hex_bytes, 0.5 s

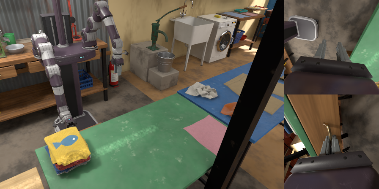R -390 1001 984, 53 43 -73, -26 91 34, 9. L -141 706 1370, 1 100 0, 59 -1 -81, 36. Base. Camera 1709, 3 55 84, 100 -6 0

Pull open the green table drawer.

803846769800800800FFF8008008008008008009E7800800800
